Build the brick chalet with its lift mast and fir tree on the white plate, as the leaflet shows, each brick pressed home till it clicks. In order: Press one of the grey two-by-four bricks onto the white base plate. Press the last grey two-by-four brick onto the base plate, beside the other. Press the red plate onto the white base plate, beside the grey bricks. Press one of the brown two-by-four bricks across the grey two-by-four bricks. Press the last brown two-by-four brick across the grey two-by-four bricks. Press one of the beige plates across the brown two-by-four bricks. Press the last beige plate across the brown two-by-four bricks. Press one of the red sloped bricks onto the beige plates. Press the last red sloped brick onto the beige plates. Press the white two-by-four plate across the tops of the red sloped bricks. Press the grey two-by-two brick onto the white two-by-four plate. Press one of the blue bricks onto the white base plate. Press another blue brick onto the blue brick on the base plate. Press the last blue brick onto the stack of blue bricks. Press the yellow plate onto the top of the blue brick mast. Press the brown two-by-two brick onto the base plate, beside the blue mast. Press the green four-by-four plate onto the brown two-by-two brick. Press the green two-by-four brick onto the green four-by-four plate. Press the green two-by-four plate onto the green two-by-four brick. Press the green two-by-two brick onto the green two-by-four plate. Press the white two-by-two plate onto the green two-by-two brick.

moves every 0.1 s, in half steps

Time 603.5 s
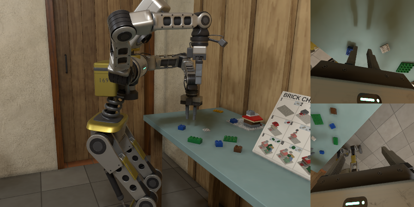C513 R541540516500600500487500401110e473491492 L548610627500600500588500452029e544536696

L433502476500524500500
L458510486501516502500
L483514494
L495510498498502501500
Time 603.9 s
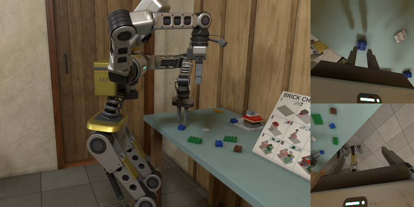C513 R541540516500600500487500401110e473491492 L538612624500600501581500441029e547537692

hold
hold
hold
hold
L500510500500496500500
